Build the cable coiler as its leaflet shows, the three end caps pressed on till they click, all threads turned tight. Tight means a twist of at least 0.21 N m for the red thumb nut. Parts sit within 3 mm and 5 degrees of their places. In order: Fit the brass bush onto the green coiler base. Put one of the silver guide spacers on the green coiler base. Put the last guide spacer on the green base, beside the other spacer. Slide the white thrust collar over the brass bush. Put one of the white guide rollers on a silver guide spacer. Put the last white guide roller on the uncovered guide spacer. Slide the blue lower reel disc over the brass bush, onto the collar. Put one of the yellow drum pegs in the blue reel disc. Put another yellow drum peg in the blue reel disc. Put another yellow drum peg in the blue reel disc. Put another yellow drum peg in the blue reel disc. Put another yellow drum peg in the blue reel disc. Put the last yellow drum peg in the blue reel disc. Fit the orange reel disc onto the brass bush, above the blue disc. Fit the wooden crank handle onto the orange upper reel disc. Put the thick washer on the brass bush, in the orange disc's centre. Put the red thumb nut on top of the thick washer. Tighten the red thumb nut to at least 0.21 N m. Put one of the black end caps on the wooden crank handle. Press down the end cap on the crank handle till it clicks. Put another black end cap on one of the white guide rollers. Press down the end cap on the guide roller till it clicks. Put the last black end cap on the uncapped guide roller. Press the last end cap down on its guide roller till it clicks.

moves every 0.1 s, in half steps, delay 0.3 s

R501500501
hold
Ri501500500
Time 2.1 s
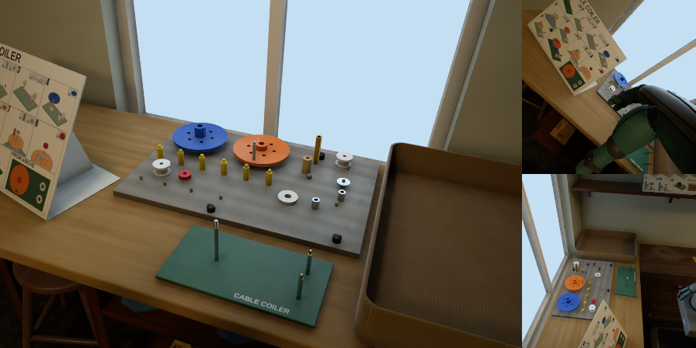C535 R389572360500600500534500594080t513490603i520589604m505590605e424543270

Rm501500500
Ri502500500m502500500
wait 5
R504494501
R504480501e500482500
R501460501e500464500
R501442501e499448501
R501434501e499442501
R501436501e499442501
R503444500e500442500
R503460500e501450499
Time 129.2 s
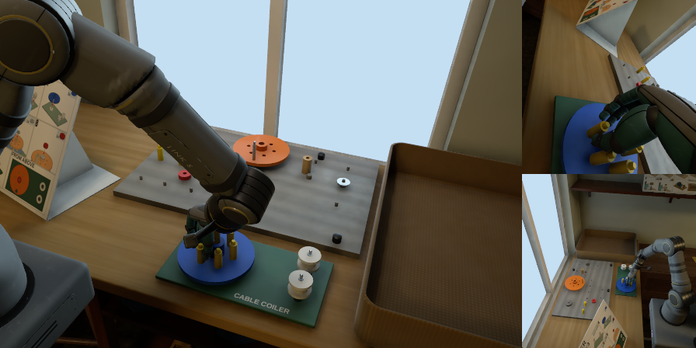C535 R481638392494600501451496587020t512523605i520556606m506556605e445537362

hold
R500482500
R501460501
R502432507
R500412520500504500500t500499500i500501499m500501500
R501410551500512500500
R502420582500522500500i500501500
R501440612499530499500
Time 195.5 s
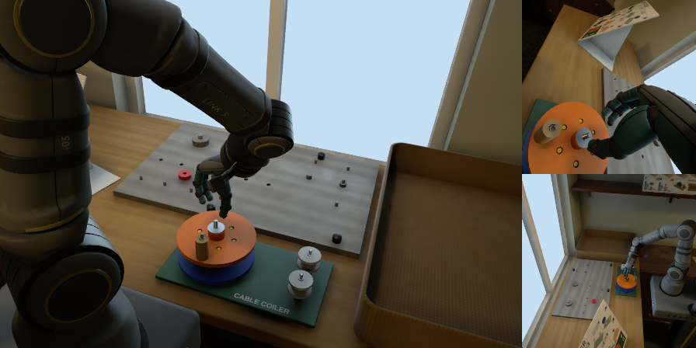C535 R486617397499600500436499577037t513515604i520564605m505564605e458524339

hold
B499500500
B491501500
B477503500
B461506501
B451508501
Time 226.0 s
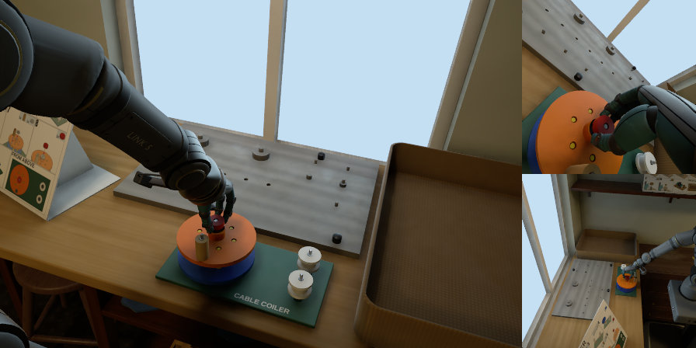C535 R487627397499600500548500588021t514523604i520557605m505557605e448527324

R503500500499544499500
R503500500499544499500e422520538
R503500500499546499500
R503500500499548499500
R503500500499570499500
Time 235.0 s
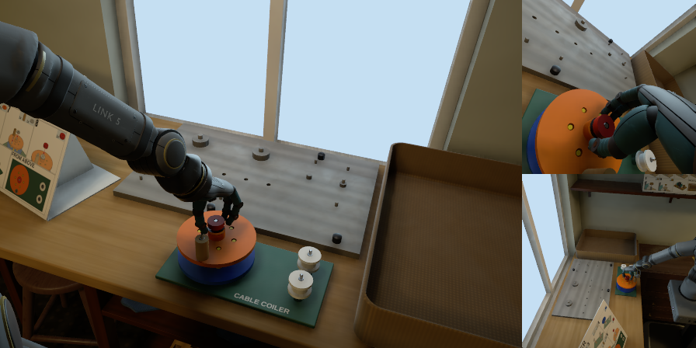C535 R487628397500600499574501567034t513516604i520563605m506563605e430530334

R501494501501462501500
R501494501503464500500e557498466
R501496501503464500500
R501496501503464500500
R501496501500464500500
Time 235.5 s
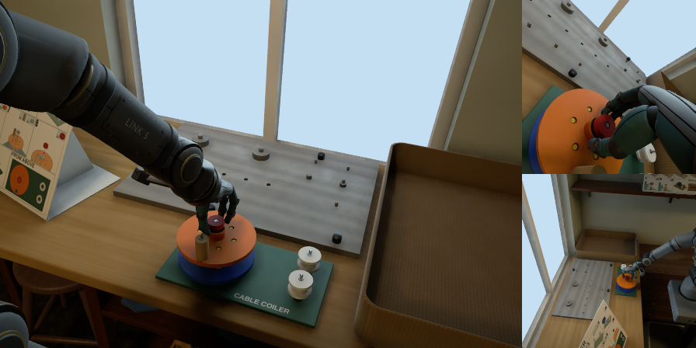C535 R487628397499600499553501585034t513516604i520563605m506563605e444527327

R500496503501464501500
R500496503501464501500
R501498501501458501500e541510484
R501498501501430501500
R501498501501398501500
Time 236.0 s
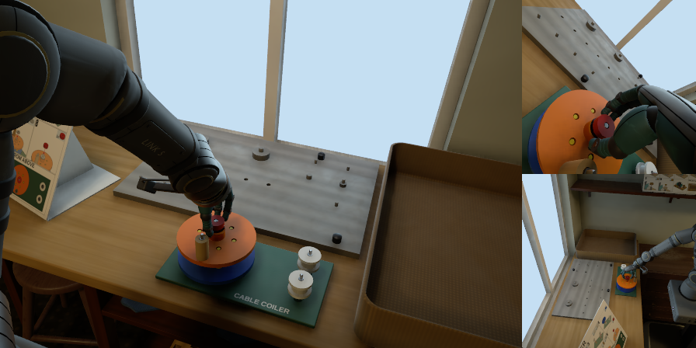C535 R487628397500600499532501595034t513516604i520563605m506563605e454527321

R503498503503372500500
R506498500503362500500t500503500i500497500m500497500
R506500497503376500500t500505500i500495500m500495500
R506502494500400500500
R504502496500436500500t500504500i500495500m500495500
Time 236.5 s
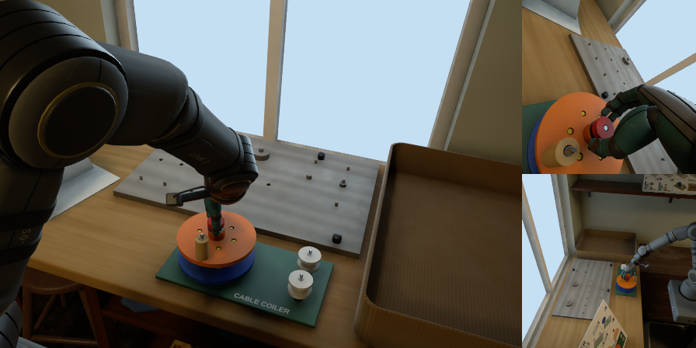C535 R486627398500600500475500597034t513516604i520563605m506563605e466531318

Rt500504500i500497500m500495500
Ri499500500m499500500
Rt500504499i499497499m500498499
Rt500510497i499493498m500495497
Rt500515496i499490498m500491497
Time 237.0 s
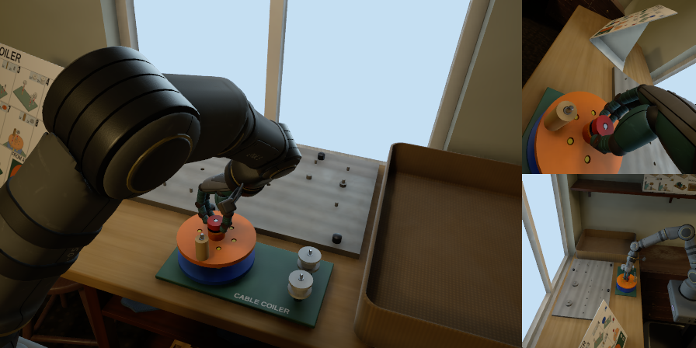C535 R487627397500600500429499570024t513521604i521558606m506558606e477540322

R500500500500504500500t500514496i499491498
R500500500500526500500t500514496i499491498
R500500500500554500500
R500500500500590500500
R500500503499618501500
R501500501497636500500
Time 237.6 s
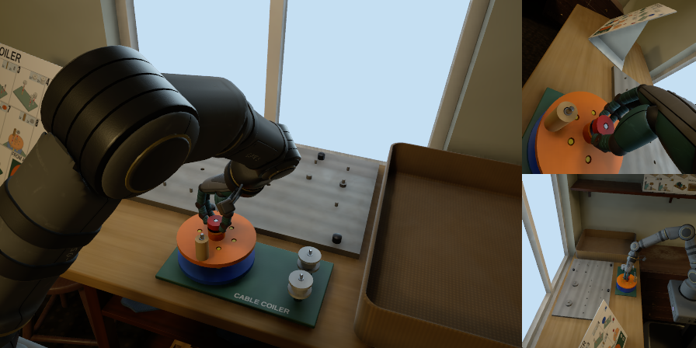C535 R487627397500600500432499574022t513523604i521557605m505557605e477540322

R500500500497638500500
R501500499499612499500
R501500499501582499500t502516495i498494498
R503500500501556499500
R503500500500542500500
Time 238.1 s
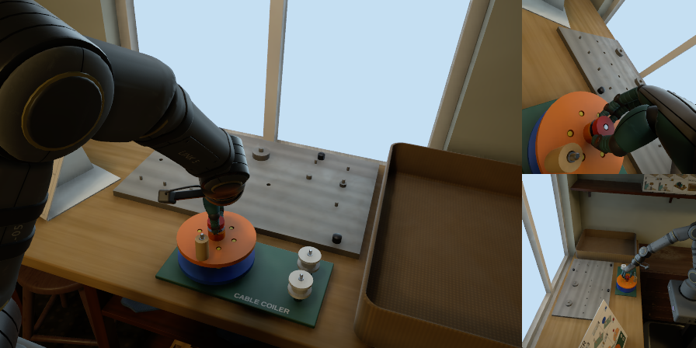C535 R487627397499600499505501600021t512522604i521555605m506556605e463530319

R503500500500538500500
R503502500500536500500
R501502499500536500500
R501502499499536499500
R503502500499538499500
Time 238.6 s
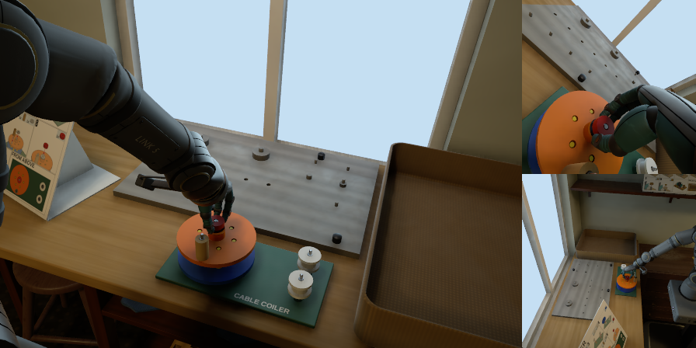C535 R487627397499600500542500591022t513522604i520556605m505557605e451527322

R503500500499542499500e427508538
R503500500499544499500
R503500500499546499500
R503500500499546499500
R503500500499546499500
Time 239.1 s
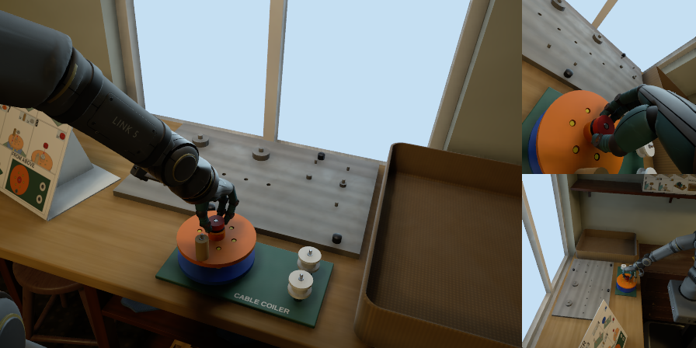C535 R486627397499600500563501577021t513523604i520557605m505557605e440527328

R504500498499556499500e415540546
R504500498499584499500
R504500498499614499500
R503500500499634499500
R501500499500636497500
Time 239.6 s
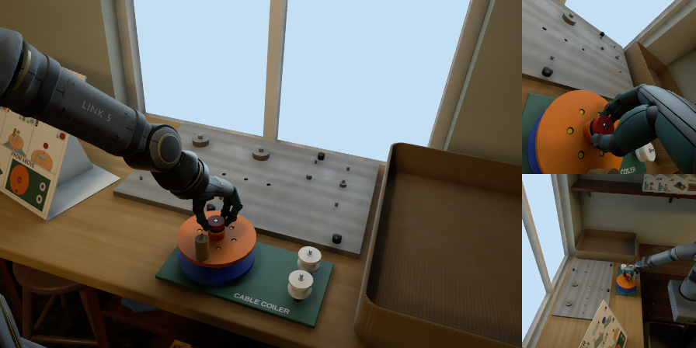C535 R487627397499600500585501553022t513522604i520556605m505557605e425531336

R501500499499618499500
R501502499497592497500t500509498i500496499m500496499
R501502499497558500500t501501500i500499500m500499500
R501502499497522500500t501499500i500501500m500501500
R501502499499480501500t501499500i500502500m500501500
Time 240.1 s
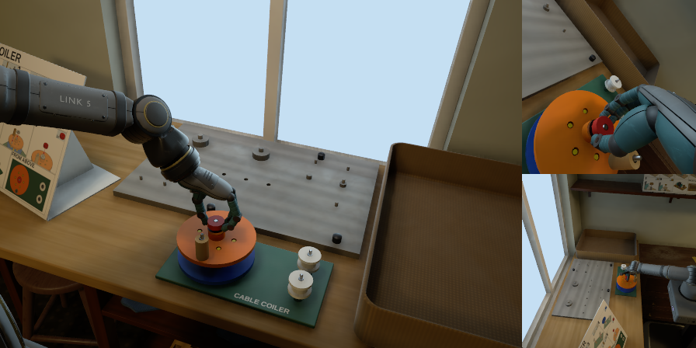C535 R487627398499600501597501474022t513522604i520556605m505556605e406552351

R501502499500440500500t501498500i500503500m500502500
R501500499501402501500t501498500i500503500m500503500
R501500499501376501500t500496500i500504500m500504500
R500502497500362500500
R500502497500368500500
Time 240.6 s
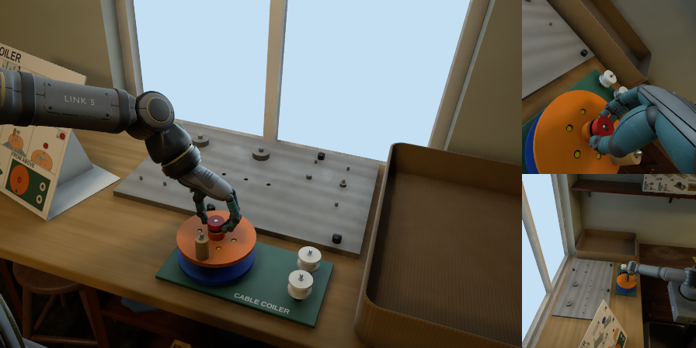C535 R487627398500600500597500474027t514519604i520559605m506558605e406555354

R500500500501394499500m500501500
R499498501503422500500t499500500i500501500m500501500
R500496503503444500500
R501496501501454501500m500501500
R501498501501458501500
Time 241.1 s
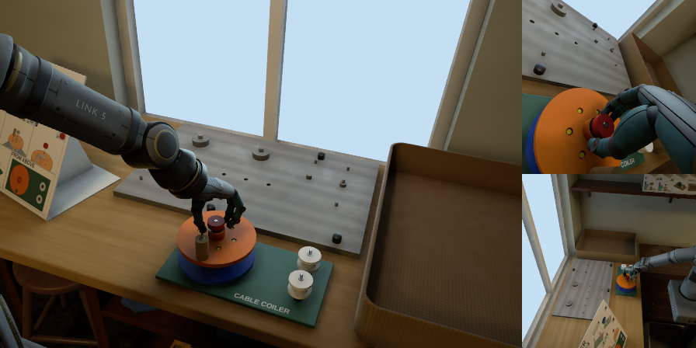C535 R487628397499600499587501548034t514515604i520562605m506562605e421534339

R500498500501458501500
R500498500501460501500
R501496501503460500500
R501494501503462500500
R501494501503464500500e556500465
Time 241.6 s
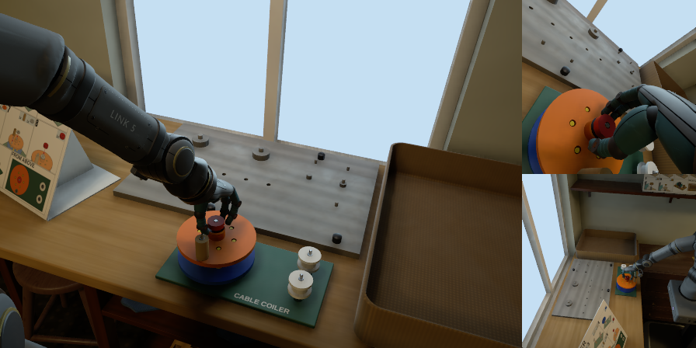C535 R486628397499600499564501577035t513515604i520563605m506563605e437528330

R501494501501464501500
R500494503501464501500
R502496504500464500500
R501496501500464500500
R501498501501456501500e545510482
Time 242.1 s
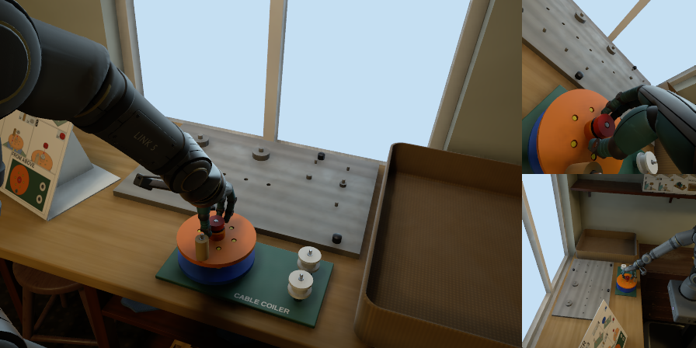C535 R487628397500600500543501590035t513515604i520563605m506563605e450527323

R501498501501428501500
R501498501503396500500
R503498503503370500500
R503498500503364500500t500503500i500497500m500496500
R504500498501378501500t500505500i500495500m500495500
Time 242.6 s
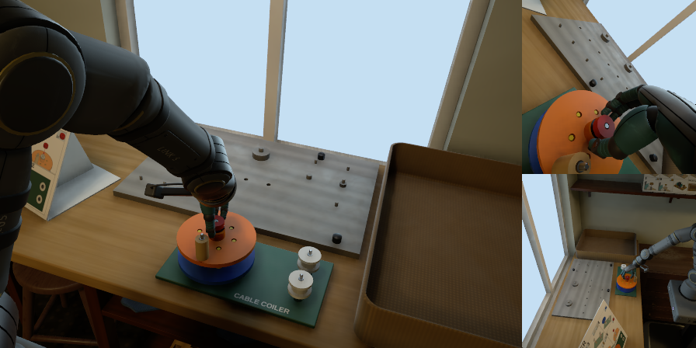C535 R486628397500600499511501599035t513515604i520563605m506563605e459529319

R504502496500404500500m500495500
R504502496500440500500t500504500i500495500m500495500
R503500497500468500500t499499500i500496500m500495500
Rt499500500i499500500m500499500
Rt500506499i499497499m500497498
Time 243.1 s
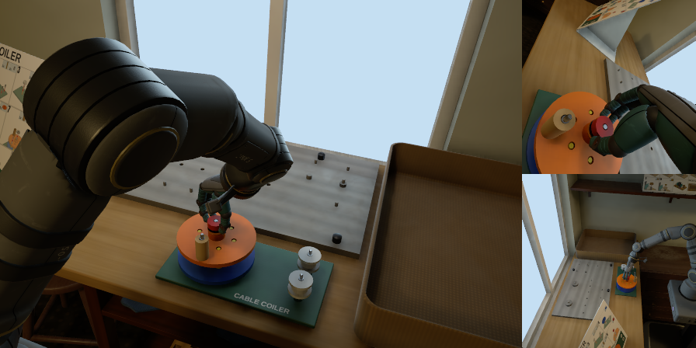C535 R487627397500600500437500577026t513519604i520558605m506558605e475538320

Rt501513497i499494498m500494497
Rt501515496i499492498m500492497
R500500500499508501500i499492498
R500500500499530501500t501513496i499491498m499491497
R500500500500560500500
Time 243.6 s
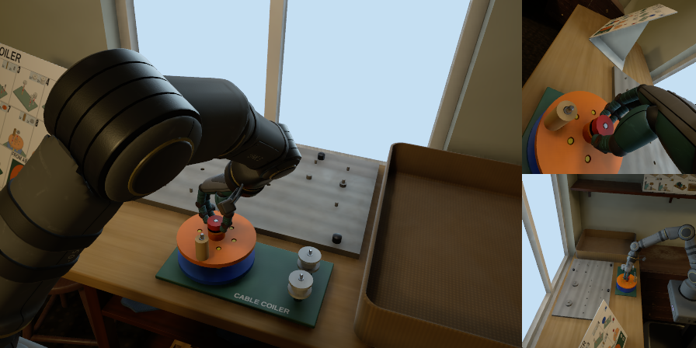C535 R487627397500600500429500571022t513522604i520558605m506557605e478540321

R499500501500594500500
R500500500499618499500t503514496
R500500500497632500500
R500502497497632500500t503516496i499494498m500494498
R500500497500608500500
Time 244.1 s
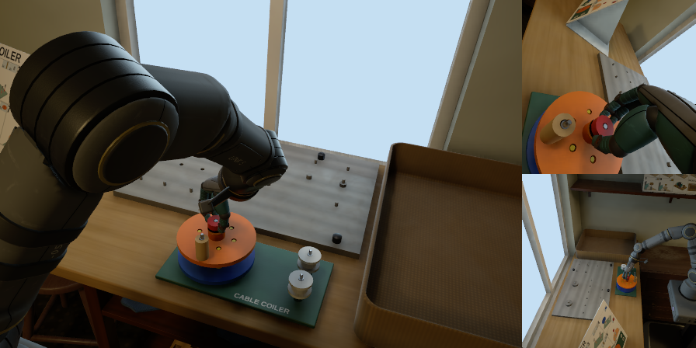C535 R487627398499600500456500590021t512521604i520556605m505555605e474536319

R500500497501580499500
R500500500501556499500
R500500500500542500500
R500502500500538500500
R500502500500536500500
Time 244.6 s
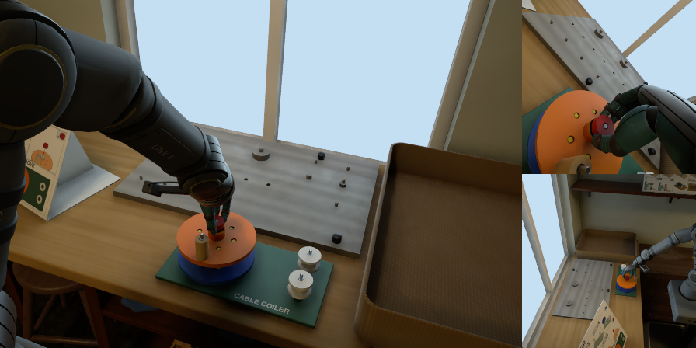C535 R487628397499600500528501596021t512522604i520557605m505556605e457528320

R500502500499536499500
R500502500499536499500
R500502500499538499500t502514496i499491498
R501502501499542499500e429510540
R501500501499544499500
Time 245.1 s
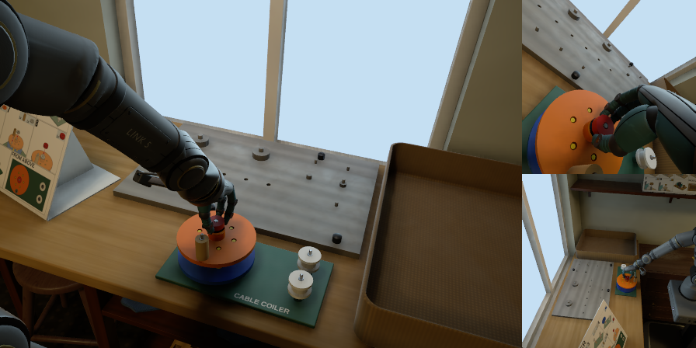C535 R487628397499600500552500585021t512523604i520557605m505556605e447527325

R501500501499546499500
R501500501499548499500
R501500501499550499500
R501500501499570499500
R501500501499598499500e376584572
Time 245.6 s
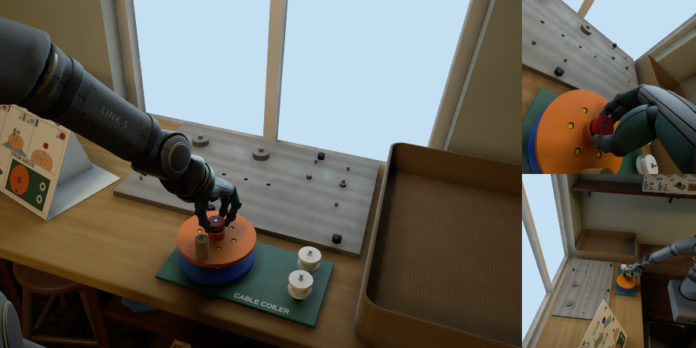C535 R487627397499600500574501568021t512522604i520556605m505556605e434528332

R501500501497622497500
R501500501498636496500
R500500500498628496500
R500500500498608496500t503514496i498494498m500495498
R500502500499576499500t502506499i499497499m500498499
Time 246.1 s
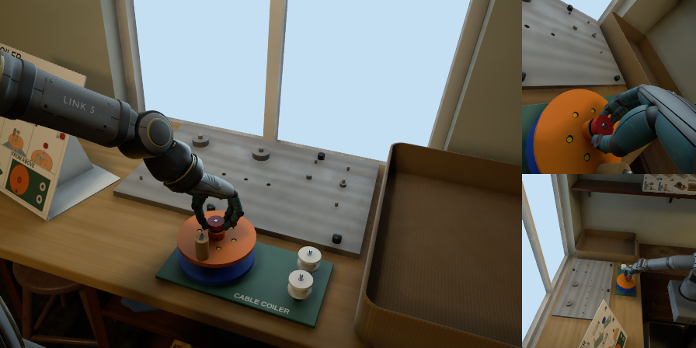C535 R487627397498600500597502525021t512522604i521556605m505555605e413540343

R501502499497546500500t501500500i501500500m500500499
R503502500499506501500t500499500i501501500m500501500
R503502500499466501500t500498500i500502500m500501500
R503502500500424500500t501498500i500502500m500502500
R501500499500392500500t501496500i500504500m500504500
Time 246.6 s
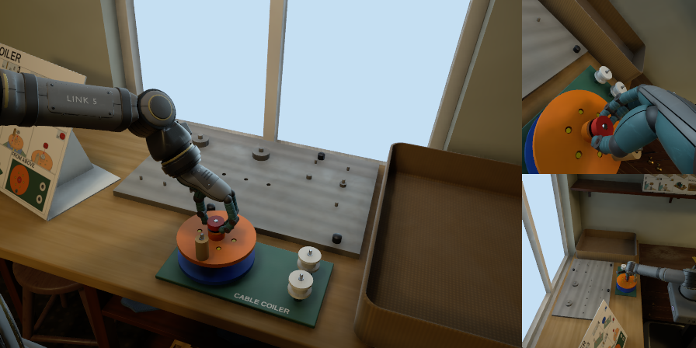C535 R487627397500600500591500458023t512520604i521557605m505556605e406556355

R501500499500372500500t501496500i500504500m500506500
R500502497500362500500i499504500
R500502500500378500500t500499500
R499500501503406500500m501501500
R500496503503432500500
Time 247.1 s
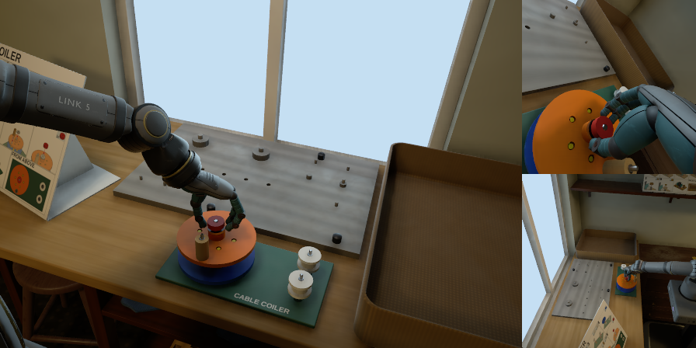C535 R487628397499600499599501514033t512516604i521561605m505561605e409546347

R500496503503446500500
R501498501501452501500
R500498500501454501500
R501496499501456501500
R501494501503460500500
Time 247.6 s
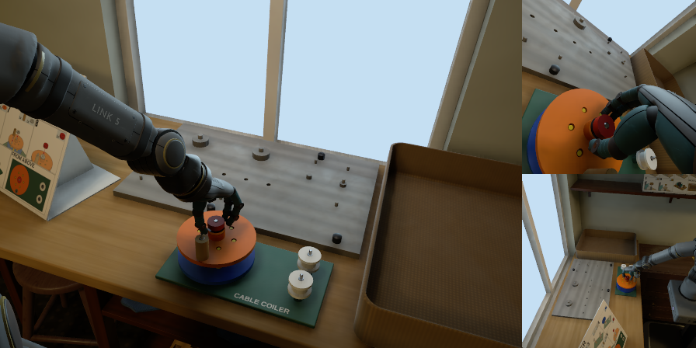C535 R487628397499600499575501567035t512515604i520563605m506563605e429530334

R501494501503462500500
R501494501503464500500
R501496501501464501500e556500468
R501494501501464501500
R500496503501464501500
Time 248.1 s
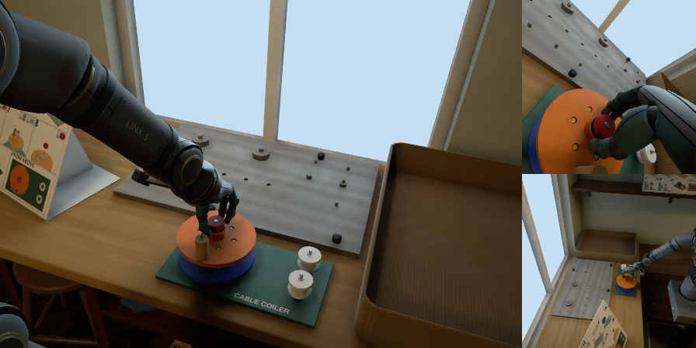C535 R487628397500600500553501585035t512515604i520563605m506563605e444527326

R500496503501464501500
R500498503500456500500
R501498501500428500500e570520473
R503498503503398500500
R504496501504374501500
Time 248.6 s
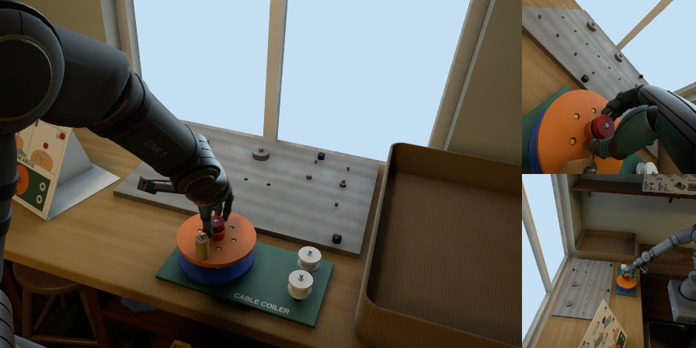C535 R487628397500600499532501595035t512515604i520563605m506563605e454528321

R504496501504366501500t500503500i500497500m500497500
R506498497503380500500t500505500i500496500m500495500
R504502496500404500500i500496500
R504502496500440500500t500504500i500496500m500495500
Rt500503500i500496500m500495500
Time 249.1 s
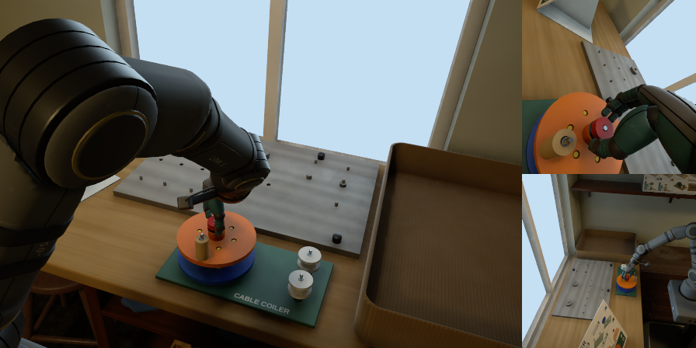C535 R486627398500600500462500592032t512517604i520562605m506562605e471534317

R501502499t500503500i500501500m499500500
Rt500501500i500499500m500499500
Rt500506499i499496499m500496498
Rt501512497i499492498m500492497
R500500500499506501500t501514496i499491498m500491497
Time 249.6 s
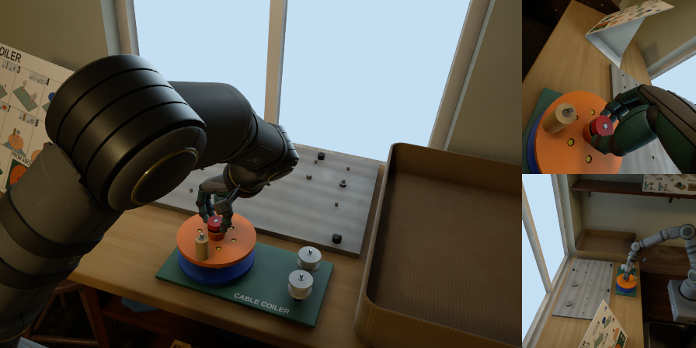C535 R487627397500600501433499574025t513521604i520560605m505559606e479540319

R500500500499528501500
R500500500500556500500t501514496i499491498m500491497
R500500500499592499500i499492498
R500500500499618499500
R500500500497634500500
R501502499499632499500
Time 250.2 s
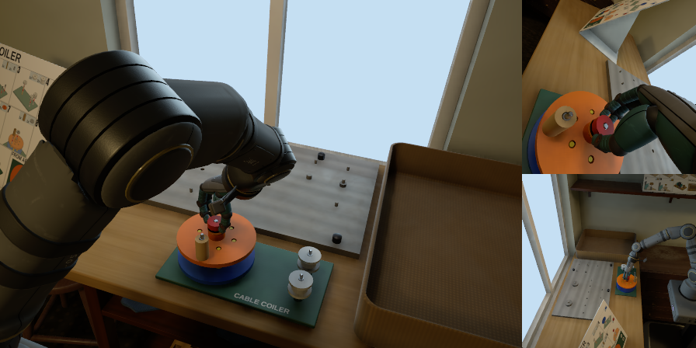C535 R487628397499600500442500581022t512522604i520558605m506557605e477539318

R501500499500606500500
R501500499501576499500
R501500499501554499500
R500500500500542500500t504515496
R500500500500538500500
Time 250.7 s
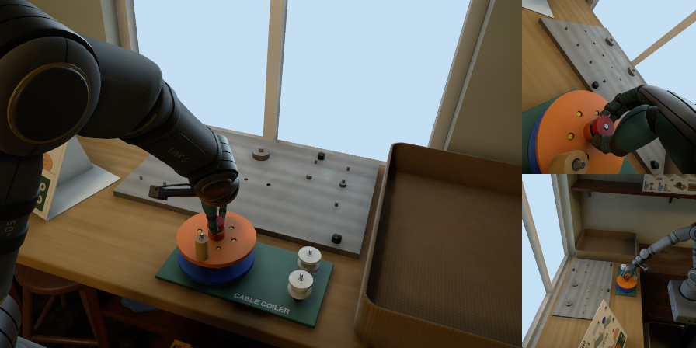C535 R487628397500600499518501598022t511522604i520557605m506557605e459529319

R500502500500536500500
R500502500500534500500
R500502500499534499500
R500502500499540499500e431508537
R500500500499544499500
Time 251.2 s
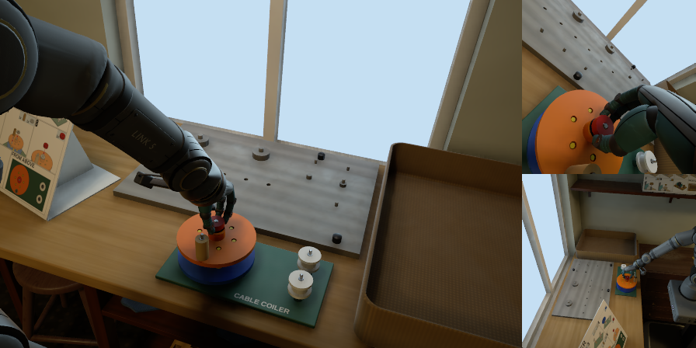C535 R487628397499600500549501587022t512522604i520557605m506557605e448527324

R501500501499548499500
R501500501499550499500
R501500501498550496500
R501500501497564497500
R501500501497590497500e384570566
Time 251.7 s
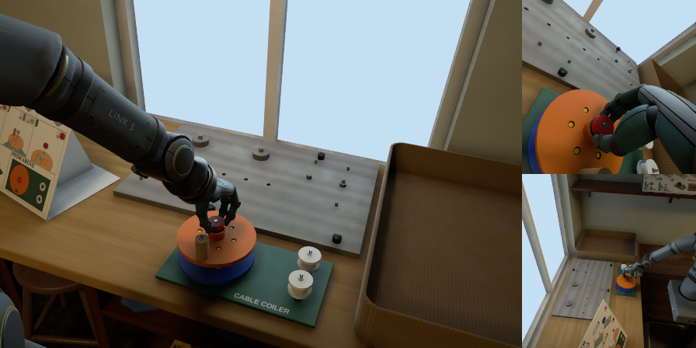C535 R487628397498600500570501571022t512523604i520557605m506557605e435528331

R501500501499616499500
R500498503498634496500
R500500503498632496500t504515495m499494498
R500500503498612496500
R501500501499584499500t502509498i499496499m500497499
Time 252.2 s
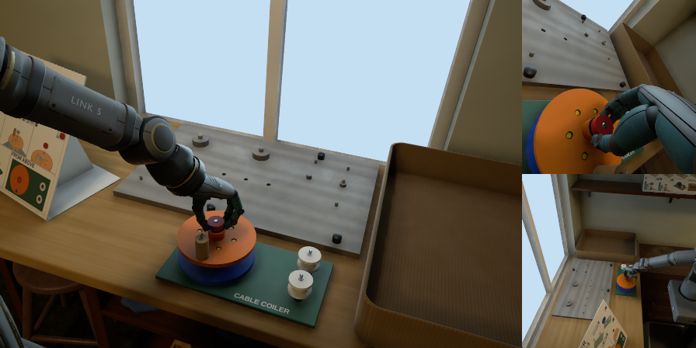C535 R487628397498600500596502530021t513522604i520557605m506556604e416538342

R501502501499552499500t500501500i500499500m501500500
R501502501497518500500t500499500i500501500m501501500
R503502500499478501500t501499500i500502500m500501500
R503502500499438501500t502498500i500503500m500502500
R503500500499402501500t501498500i500503500m500502500
